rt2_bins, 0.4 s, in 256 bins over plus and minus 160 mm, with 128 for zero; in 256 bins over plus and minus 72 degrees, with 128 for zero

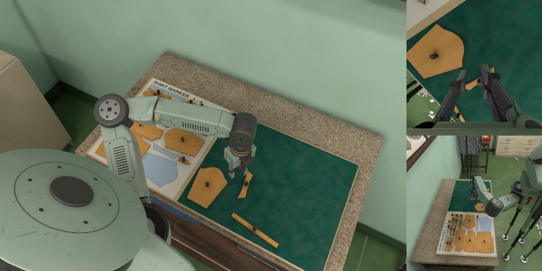R 592 -48 75, 0 1 -100, 93 -36 0, 28. Base. Camera 136 -262 1042, 44 34 -84, 59 -81 -2

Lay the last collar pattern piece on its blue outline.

0 125 95 120 128 128 126 196 128 128 128
